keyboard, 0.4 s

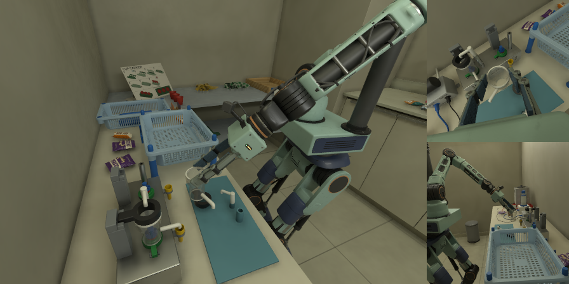R -27 316 405, -71 70 1, 2 0 100, 57. Base. Camera 509, 1 49 87, 100 -3 0

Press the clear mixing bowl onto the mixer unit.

> a33 r17 w22 q21 x9
